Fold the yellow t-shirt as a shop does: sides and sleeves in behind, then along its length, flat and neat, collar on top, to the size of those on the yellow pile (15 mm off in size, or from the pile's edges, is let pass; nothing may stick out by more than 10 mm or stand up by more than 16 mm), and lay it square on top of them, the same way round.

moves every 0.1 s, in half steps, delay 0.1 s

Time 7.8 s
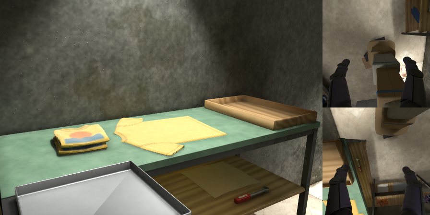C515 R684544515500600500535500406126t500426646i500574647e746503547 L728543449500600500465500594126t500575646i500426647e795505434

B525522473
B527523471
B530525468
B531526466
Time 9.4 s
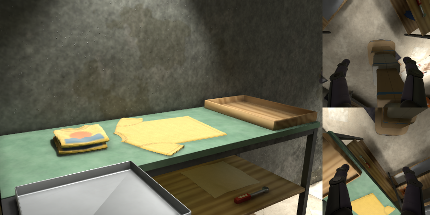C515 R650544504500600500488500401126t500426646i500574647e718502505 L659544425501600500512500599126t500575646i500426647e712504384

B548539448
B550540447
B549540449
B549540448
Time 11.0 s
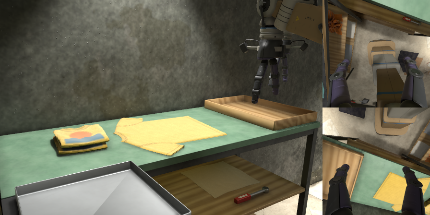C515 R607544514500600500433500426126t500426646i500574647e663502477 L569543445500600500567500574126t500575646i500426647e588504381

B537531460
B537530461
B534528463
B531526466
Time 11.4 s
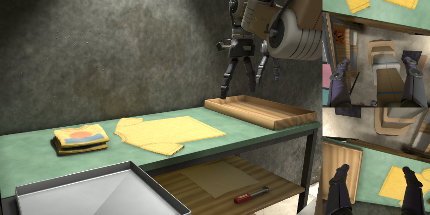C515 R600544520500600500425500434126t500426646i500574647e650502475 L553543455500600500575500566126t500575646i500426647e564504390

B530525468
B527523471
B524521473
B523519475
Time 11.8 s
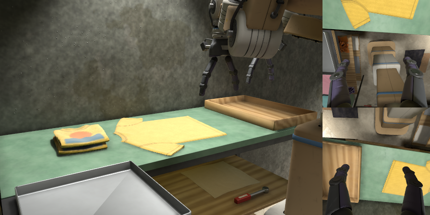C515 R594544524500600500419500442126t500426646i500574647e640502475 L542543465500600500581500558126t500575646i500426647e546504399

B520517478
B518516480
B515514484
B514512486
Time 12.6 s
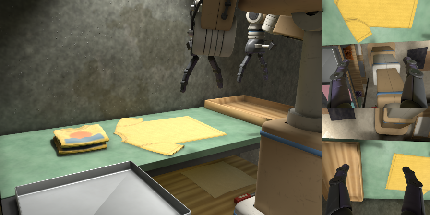C515 R589544530500600500413500450126t500426646i500574647e629502477 L532543475500600500587500550126t500575646i500426647e527504410

hold
hold
hold
hold
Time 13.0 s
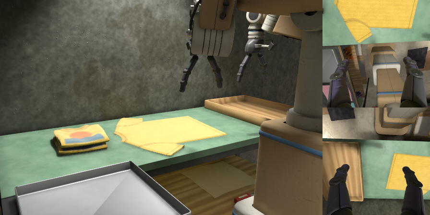C515 R589544530500600500413500450126t500426646i500574647e629502477 L532543476500600500587500550126t500575646i500426647e527504411

hold
R500506497e497506502 L500506497e498506504
R500520497e496520501 L500520497e494520505
R500534497e496534501 L500536497e494534505
R500546497e496540501 L500546497e495540504
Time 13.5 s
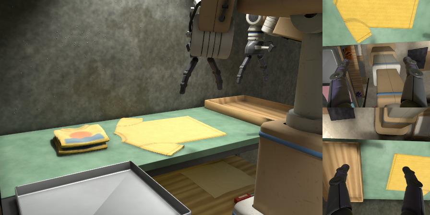C515 R589547530500600500413500450126t500426646i500574647e628504477 L532546476500600500587500550126t500575646i500426647e526506411

R500550497e496542501 L500550497e497542502
R500542497e497540502 L500542497e495542504
R499536498e497540502 L500538497e496540505
R499538498e497540502 L500540497e498540504
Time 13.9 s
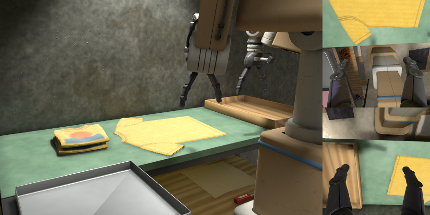C515 R590557530500600500413500450126t500426646i500574647e628513476 L532556476500600500587500550126t500575646i500426647e525515411

R500540497e497540502 L500540497e498540504
R500536497e497538502 L499536498e498538504
R500536497e497538502 L499536498e498538504
R500528497e495538504 L500530497e495538506
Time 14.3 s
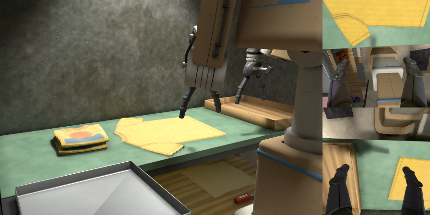C515 R589566530500600500413500450126t500426646i500574647e628522476 L532565476500600500587500550126t500575646i500426647e524524411

R500516497e492528503 L500516497e493528508
hold
hold
hold
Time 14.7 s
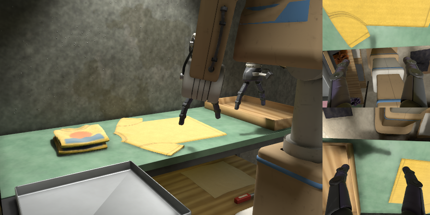C515 R589570530500600500413500450126t500426646i500574647e627528476 L532570476500600500587500550126t500575646i500426647e523530412

hold
R502498499
hold
Re514502509
Re523502515
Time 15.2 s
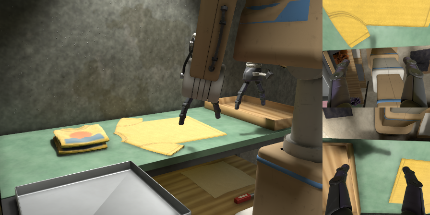C515 R589570530500600500413500450126t500426646i500574647e627528476 L532570476500600500587500550126t500575646i500426647e523529412

Re520500517
Re516498518
Re515496521
Re512494523
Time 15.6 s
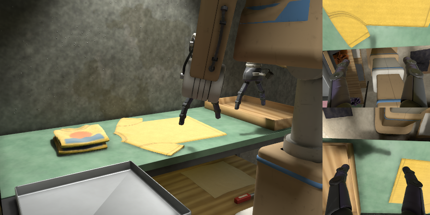C515 R589570530500600500413500450126t500426646i500574647e631528479 L532570476500600500587500550126t500575646i500426647e523530412

Re509492526
Re506490525
hold
hold
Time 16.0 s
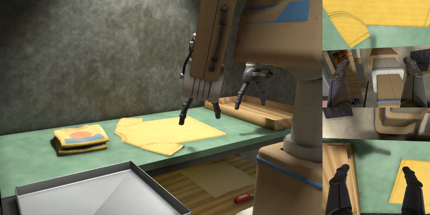C515 R590570530500600500413500450126t500426646i500574647e634527484 L532570476500600500587500550126t500575646i500426647e523530412

hold
hold
Re494502495
Re488506484
Re486506478
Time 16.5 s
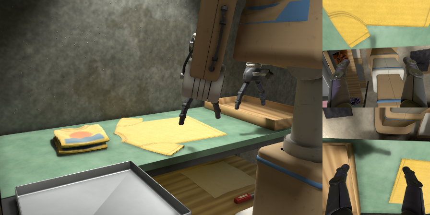C515 R590570530500600500413500450126t500426646i500574647e634527484 L532570476500600500587500550126t500575646i500426647e523530412

Re483504480
Re481502481
Re479500485
Re478498487
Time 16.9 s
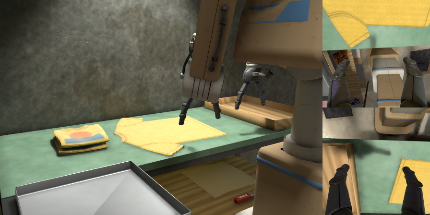C515 R589570530500600500413500450126t500426646i500574647e630528478 L532570476500600500587500550126t500575646i500426647e523529412

Re477498489
R499498496t500510500i500490500 Lt500489500i500511500
R498498497500502500500t500512500i500488500 L498498497t500488500i500512500
R495500496500504500500t500511500i500489500 L496500498t500489500i500511500
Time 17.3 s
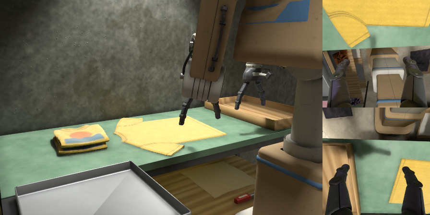C515 R589570530500600500413500450126t500428646i500571647e627528476 L532570476500600500587500550126t500572646i500429647e523530412

R492502496500506500500t500508499i500490499 L493504498t500493499i500510499
R488504494500510500500t500506500i500489500 L492506496t500494500i500511500
R485506493500512500500t500505500i500489500 L489508495500502500500t500494500i500511500
R481510491500514500500t500506500i500488500 L485510496t500494500i500512500
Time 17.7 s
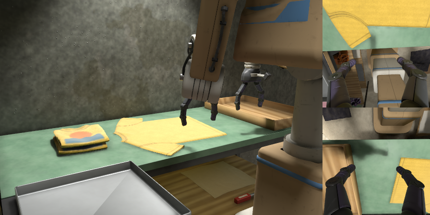C515 R588571529500600499411500455098t500442646i500556647e627528477 L530571476500600500587500550098t500559646i500444647e523530412

R479510491501516502500t500507500i500489500 L482510496t500493500i500512500
R477510489501518502500t500508500i500489500 L482512496t500493500i500512500
R476512490500520500500t500508500i500488500 L482514496501502502500t500492500i500512500
R475514489500520500500t500508500i500488500 L481516494t500492500i500512500
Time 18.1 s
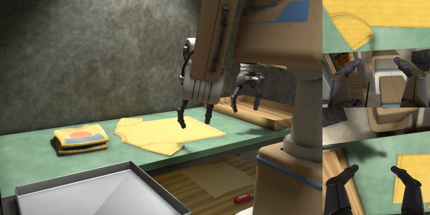C515 R583574528500600500406500466076t500450646i500543647e626528477 L527574475500600499587500549076t500550646i500458647e523530410

R472514488501522502500t500508500i500488500 L479516495500502500500t500492500i500512500
R472516488501524502500t500508500i500488500 L476516495500502500500t500492500i500505500
R472516488500524500500t500511500i500494500 L478516494t500489500i500505500
R471516487500522500500t500512500i500495500 L478516494501502502500t500488500i500504500
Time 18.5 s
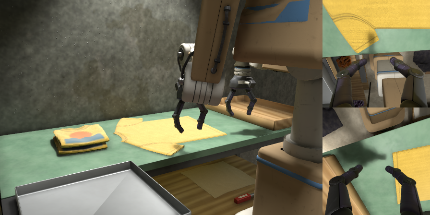C515 R577578526500600500402500482052t500460646i500529647e625527477 L522578475500600499588500548053t500540646i500471647e522531409

R471514487501522502500t500512500 L478518497t500492500i500501500
R471516487501524502500t500503499i500493498 L476518495500502500500t500494498i500512497
R479512491500518500500t500510497i500482494 L479516495t500496500i500501500
R489504495500510500500t500504499i500496499 L482512496501502502500t500493499i500509498
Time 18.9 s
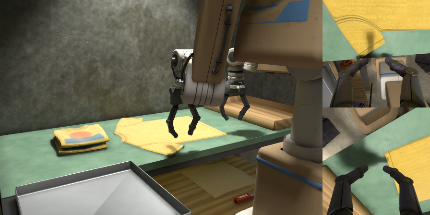C515 R570582523500600500400500500034t500473646i500523647e621525478 L517582474500600499589500546037t500529646i500475646e522531408

Rt500510498i500491497 Lt500499501i500496501
Rt500498502i500510503
hold
L502498499
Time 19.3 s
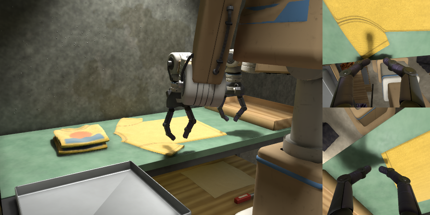C515 R569583523500600500400500504017t500480644i500514644e620525478 L514584473500600500589500546032t500525646i500477646e522532407

Rt500499500
hold
R502494496 L502494499
hold
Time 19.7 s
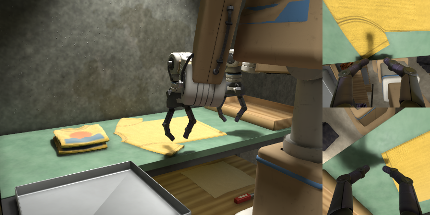C515 R569583523500600500400500504030t500476646i500523646e620525478 L514584474500600500589500546034t500526646i500475646e522532407

hold
hold
B500504500
B500514500
L499498496 B500526500
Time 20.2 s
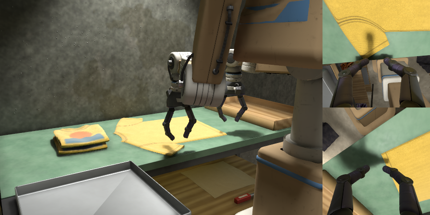C515 R569583522500600500400500504030t500476646i500523646e620525478 L514584473499600500589501546035t500526646i500475646e521532407

B500530499
B500521499
hold
R514500505 L511494505500500500500
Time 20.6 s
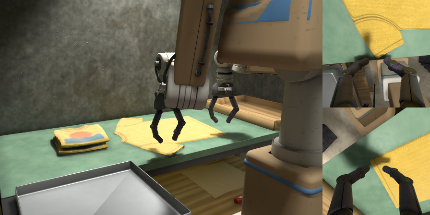C515 R558583516501600500400501504030t500476646i500523646e611525472 L504584467500600500589500546035t500526646i500475646e513532401

hold
L500498497
hold
hold
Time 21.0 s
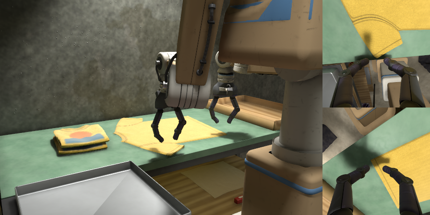C515 R560583517500600500400500504030t500476646i500523646e611525472 L505584468500600500589500546035t500526646i500475646e513532401

hold
hold
hold
hold
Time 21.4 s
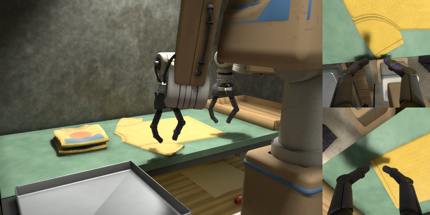C515 R559583517500600500400500504030t500476646i500523646e611525472 L505584468500600500589500546035t500526646i500475646e513532401

hold
R500498497500502500500 L502498499
R500500500500506500500 L503500500
R498504501500510500500 L504504505
R498508501500512500500 L505506506
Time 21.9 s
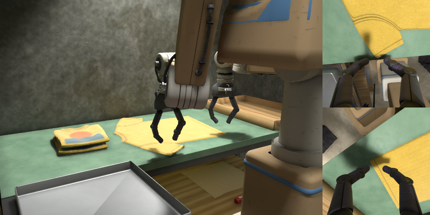C515 R559583517500600500400500506030t500476646i500523646e611525472 L505584468500600500589500546035t500526646i500475646e513532401

R498512501500514500500 L506510508500502500500
R498516501501518502500 L506516508
R498520501501520502500 L506518508
R498522504500518500500 L506520508
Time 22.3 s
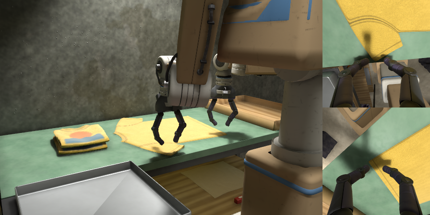C515 R559586518500600500402500517030t500476646i500523646e610524473 L506587470500600500589500545035t500526646i500475646e514531403

R498522504500516500500 L506520508500502500500
R498520501501514502500e497494510 L505518506
R500516500501510502500 L504514502
R502510499500506500500 L504508502
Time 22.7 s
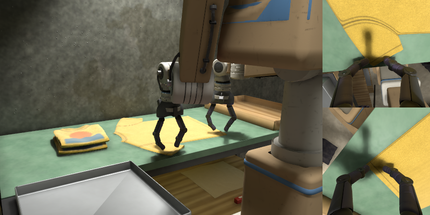C515 R558592519500600500404500529030t500476646i500523646e608523474 L507592472500600499590500544035t500526646i500475646e516530406

R502504499500504500500 L503504500
hold
hold
hold
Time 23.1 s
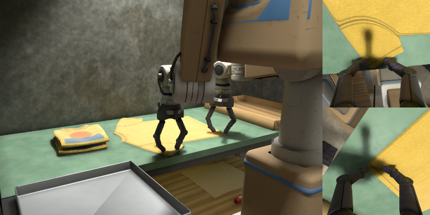C515 R558594519500600500405500533030t500476646i500523646e608523475 L507594473500600500590500544035t500526646i500475646e516530406

hold
hold
R500496497 L500496497
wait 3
R502498499 L500498497
R502500499 L500500497
R502502499 L500502497
R500504497 L502502499
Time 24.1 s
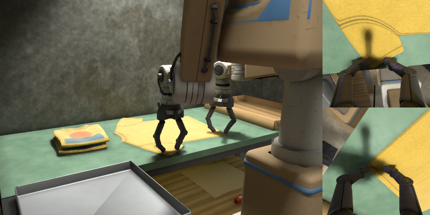C515 R558594519500600500405500533030t500476646i500523646e608523475 L507594472500600500590500544035t500526646i500475646e516530406

R500502497 L500502500
R502502499 L500502500
L500502497
R503502498 L500504497
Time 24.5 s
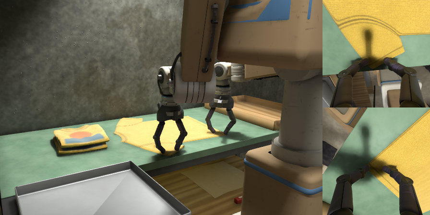C515 R558595519500600500405500533030t500476646i500523646e608522475 L507595473500600500590500544034t500526646i500475646e517530406

Ri500502501
hold
L500502497
hold
Rt500499501
Ri500502501 Li500499501
hold
Rt500502500i500500501 Lt500498500i500501501
R500504497t500505500i500496501 Lt500495500i500505500
R499502498
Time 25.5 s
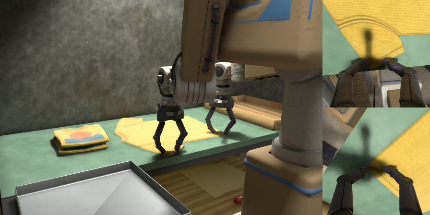C515 R558595519500600500405500533030t500476646i500523646e608522475 L507595473500600500590500544034t500525646i500475647e517530406

Rt500505500i500495500 Lt500495500i500505500
R500502497t500505500i500495500 Lt500496500i500505500
R500502497t500505500i500495500 Lt500496500i500505500
R500502497t500505500i500495500 Lt500496500i500504500
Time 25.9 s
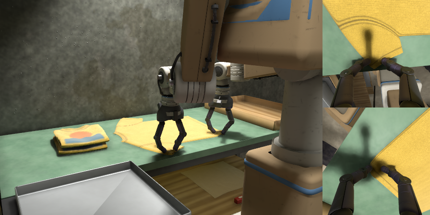C515 R557595519499600500405499533019t500483646i500518646e607522475 L507595473500600500590500544023t500520646i500480646e517530406

R500504497t500505500i500495500 Lt500496500i500504500
R500502497t500505500i500496500 L499504496t500496500i500504500
R499502498t500505500i500496500 Lt500496500i500504500
Rt500505500i500496500 Lt500496501i500504501
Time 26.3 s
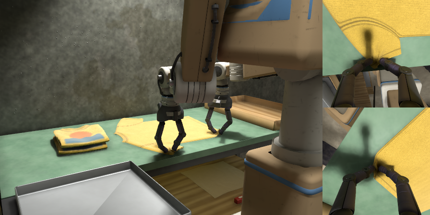C515 R556595519500600500405500533007t500489646i500513646e607521476 L507595473500600500590500544014t500515646i500484646e517530406

Rt500504500 Lt500496501i500504501
R502502499t500504500i500496500 L501502494t500496500i500504500
Rt500505500i500496500 Lt500495500i500505500
Rt500501500i500495500 Lt500495500i500505500
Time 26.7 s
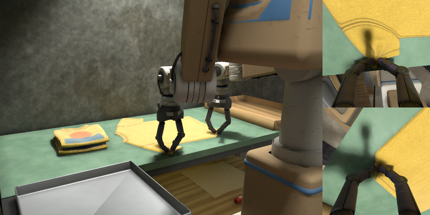C515 R556595520500600500405500533001t500493646i500511646e606521476 L507595473500600500590500544005t500510646i500489647e517530406

Rt500508496i500489495 Lt500496500i500505500
Rt500519490i500473486 Lt500501500i500506500
Rt500528482i500462474 Lt500492497i500512495
R503502498t500529481i500460473 Lt500481490i500526485
Ri500461473 Lt500471483i500537473
Lt500471481i500539471
Lt500471482
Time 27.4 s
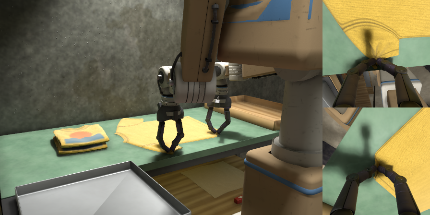C515 R556595520500600500405500533000t500494646i500510646e606521476 L507595473500600500590500544000t500508646i500492647e517530406

Li500539472
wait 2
R504500495 L501502494
R505498494 L502498493
R506494491 L505494489
R506490488502500499500 L505490486
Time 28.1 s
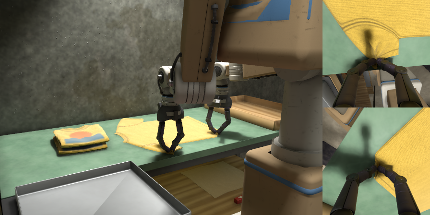C515 R556595519500600500405500533000t500494646i500510646e606521476 L507594472500600500590500544000t500508646i500492647e517530406

R506488488 L507488485501502502500
R506488491 L508488487
R504490492 L504490492
R504492495 L502492493
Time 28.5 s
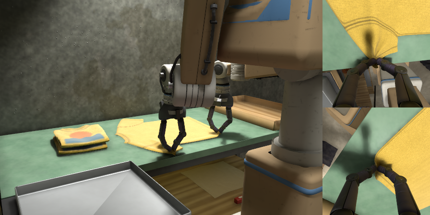C515 R557593517500600500405500533000t500494646i500510646e608523474 L508593470500600500590500543000t500508646i500493647e516531403

hold
R502496496 L502496496
hold
hold
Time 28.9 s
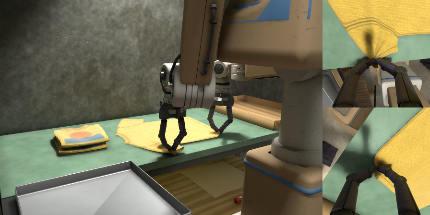C515 R557592517500600500405500533000t500494646i500510646e609524473 L509592469500600500590500543000t500508646i500492647e516531402

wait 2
R502498496 L502498496
R502498493 L504498492
R506498488 L508498487500498500500
R508498484500498500500 L510498483
R510498480 L511498477500498500500
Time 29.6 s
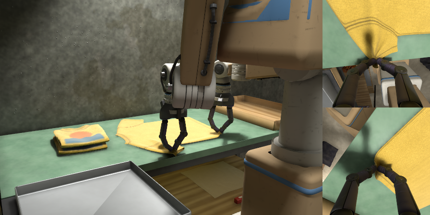C515 R558592516500600500405500533000t500494646i500510646e610524472 L509592468500600500590500544000t500508646i500492647e516532401

R511496477500498500500 L513498473500498500500
R512498476500498500500 L516498471498498501500
R513498473500498500500 L518498470498498501500
R516500471500498500500 L520498466499496498500
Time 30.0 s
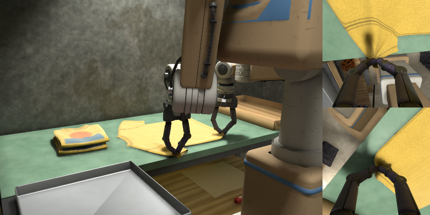C515 R560592511500600500405500531000t500494646i500510646e613527469 L512592463499600500589501545000t500508646i500492647e516533396

R515500469500496500500 L520498466
R513498471 L518500464500496500500
R513498471499498498500 L518500464
R514498472499498498500 L518498467500498500500
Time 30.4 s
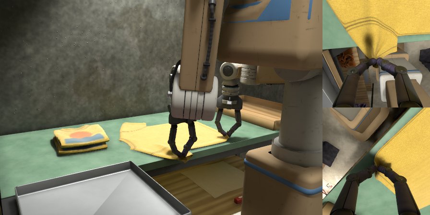C515 R563593505500600501404500529000t500494646i500510646e617530464 L516592456500600500588500547000t500508646i500492647e515535389

R514498472500496500500 L518498467499498498500
R513500473 L518498470500496500500
R512500476 L517500473
R510498480 L512498476500498500500
